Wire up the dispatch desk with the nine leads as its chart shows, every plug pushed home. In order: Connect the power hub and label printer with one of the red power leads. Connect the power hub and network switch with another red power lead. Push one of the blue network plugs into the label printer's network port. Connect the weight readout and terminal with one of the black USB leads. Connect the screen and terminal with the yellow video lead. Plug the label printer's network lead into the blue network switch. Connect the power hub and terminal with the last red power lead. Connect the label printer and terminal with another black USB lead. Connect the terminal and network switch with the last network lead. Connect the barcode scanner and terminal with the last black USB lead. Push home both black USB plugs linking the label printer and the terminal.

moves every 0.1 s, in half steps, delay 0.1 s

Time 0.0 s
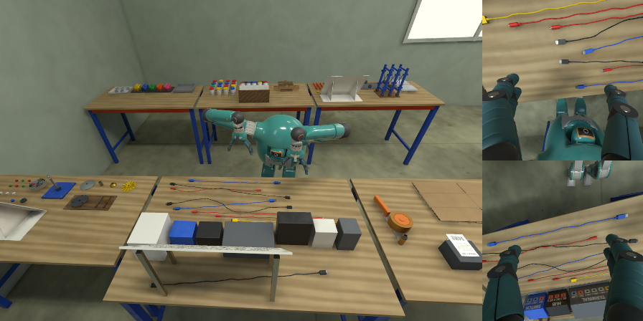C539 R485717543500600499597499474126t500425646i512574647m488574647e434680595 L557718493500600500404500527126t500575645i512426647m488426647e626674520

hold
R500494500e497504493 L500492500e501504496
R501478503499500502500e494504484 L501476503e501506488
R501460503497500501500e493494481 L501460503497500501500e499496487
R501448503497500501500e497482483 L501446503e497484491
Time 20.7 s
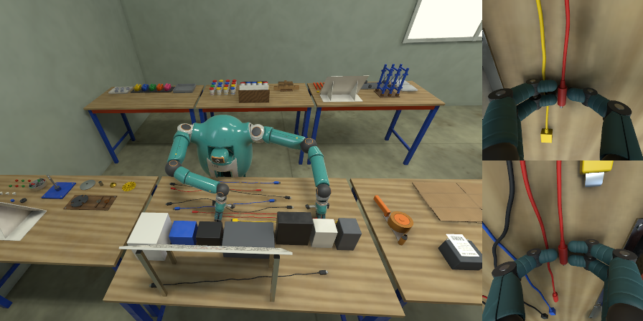C539 R448779465481598501492500400012t500485629i512514630m488513631e392705492 L592780453505600500509500600011t500514630i512485630m488486631e585700525

Rt500503500i500496501m500495500 Lt500502499i500505500m500500499
Rt500501499i500499500m500498499 Lt500494495i500506497m500507496
Rt500511493i500491496m500490495 Lt500484489i500513492m500514492
R499498502t500520486i500484491m500483489 L500494500t500477483i500518488m500519488
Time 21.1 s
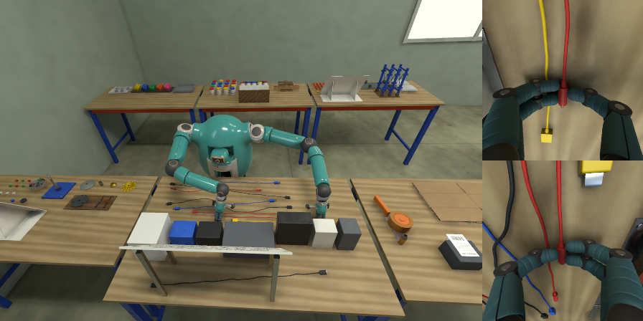C539 R448779464481598501492500400008t500486629i512512630m488510631e392705492 L592780453505600500509500600008t500513629i512489630m488489630e585700525

R499490502t500523483i500481489m500481487 L499482502m500518489
R494468501500498500500 L489452502498504499500
R489444502500494500500t500519485i500485491m500483489e484460502 L475420505498510499500t500483488i500515492m500515492
R480434508500488500500t500517488i500487493m500485491 L462408511500512500500t500485490i500513493m500513493
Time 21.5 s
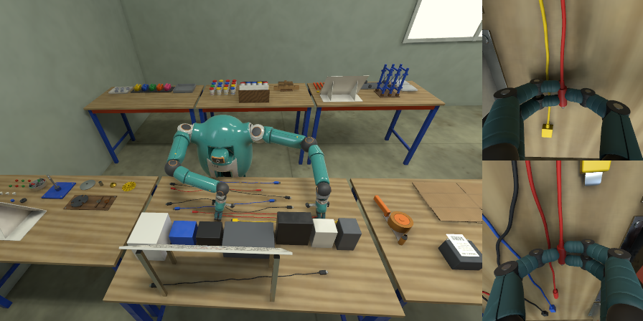C539 R447773465481598501494500400006t500487630i512510630m488510631e390700492 L589770453506600499513500599005t500511628i512489630m488490630e586695527

R472434513500482500500 L452410511502514501500t500484489i500514492m500514492
R467438514502478501500 L440424515502514501500
R462438513502478501500 L428432517502514501500t500482486i500516490m500516490
R457442517500480500500 L416450521502518501500t500480485i500517489m500518489
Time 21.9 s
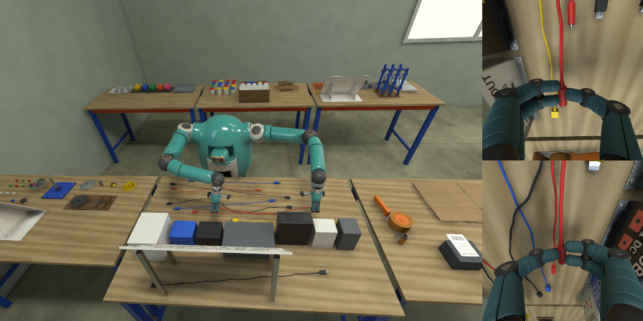C539 R440758468481598498510500400006t500487630i512510630m488510631e381692493 L577753457506600499523500597005t500511628i512489630m488490630e587688531

R453446519500482500500 L408466523502524501500t500479483i500518488m500519488
R453456519502482501500 L405476523502524501500t500481486i500516490m500517490
R452466518502478501500 L402482524500522500500t500484489i500514492m500514492
R447474522500476500500e443476524 L401484523500520500500t500485490i500513493e491494482
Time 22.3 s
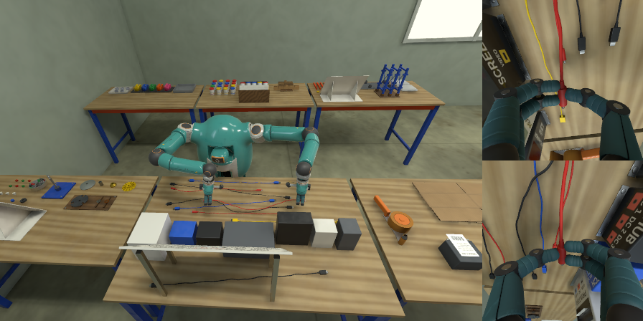C539 R431749471481598496522500403006t500487630i512510630m488510631e369686497 L559747461506600498537500593005t500511629i512489630m488490630e587686531

R440476525500476500500e437476530 L398484523501520503500m500513492
R435476526502476501500 L400484524501520503500
R435478526503476499500 L401486526502520501500
R435480526502476501500 L401482523502520501500
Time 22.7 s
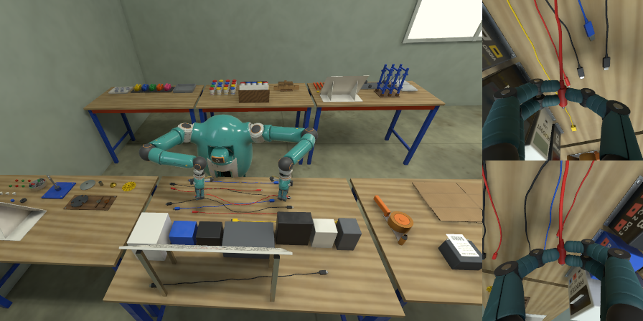C539 R418744477482598492540500408006t500487630i512510630m488510631e355681505 L537743467505600497551500586005t500511629i512489630m488490630e583686524

R433480528500478500500 L401484523502520501500
R433478528500478500500 L400484524502520501500
R433478528502478501500 L400484524500520500500
R433478528502476501500 L400484524500520500500e447500438
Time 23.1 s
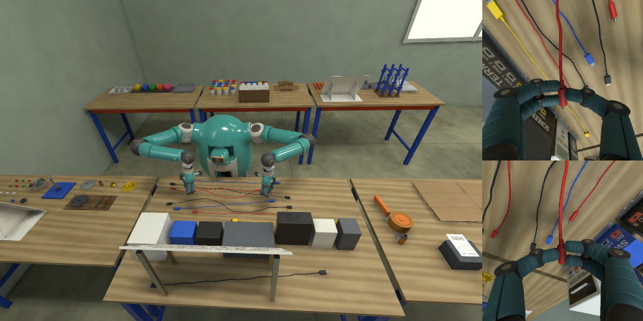C539 R404739483484598489555499417006t500487630i512510630m488510631e341679516 L515740472504600496564500577005t500511629i512489630m488490630e575689512

R435478526502476501500 L400484524502520501500
R438482521500476500500 L400482524502522501500
R441490516500476500500 L402484524500520500500
R446500509502476501500 L401484523500520500500
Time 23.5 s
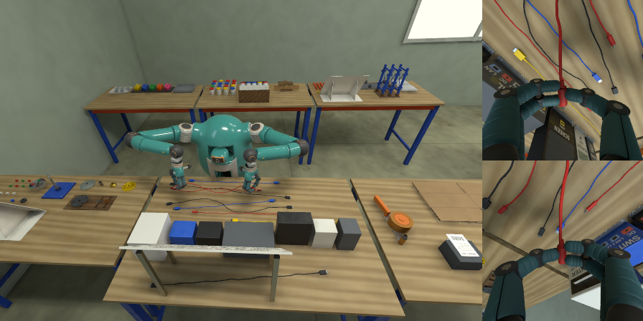C539 R388735488487598486571499430006t500487630i512510630m488510631e329677531 L491735479504600496576500565005t500511629i512489630m488490630e561689498

R451508501502474501500 L401486523502522501500
R457522488501474498500 L398494516502524501500
R462532477501474498500 L399504507500526500500
R470544466500476500500 L406524490500528500500
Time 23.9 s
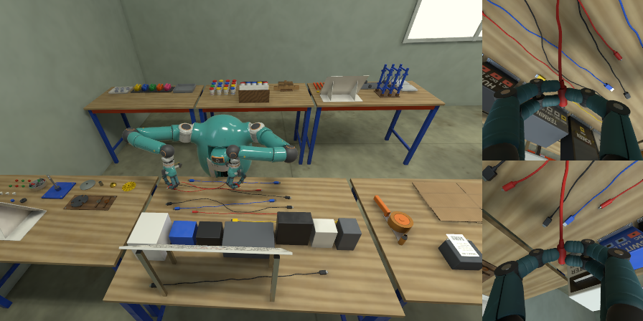C539 R380738487490598484582500443006t500487630i512510630m488510631e324679540 L472734483503600496585499552005t500511629i512489630m488490630e541689488

R479552460500476500500e499514494 L412542473499528502500
R486558457500476500500 L426556460501528503500t500484489i500514492m500514492e434528480
R488556453499476502500t500519486i500485491m500483490 L437564453499528502500t500482486i500516490m500516490e444530487
R488556453498476499500t500521483i500483489m500481488 L443568448499528502500t500480484i500518488m500518489e448534492
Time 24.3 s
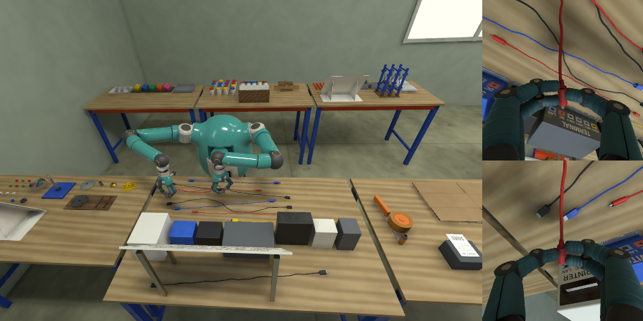C539 R375750478492598483591500459006t500487630i512510630m488510631e324683537 L454743477502600496594499533005t500511629i512489630m488490630e525695483

R487558455498476499500t500523481i500482488m500480486 L445570446499528502500t500479483m500518488
R488554456500478500500 L445570446499528502500
R491548460500478500500 L447568446499528502500
R492542458498480499500t500521484i500484490m500481488 L455562448499526502500
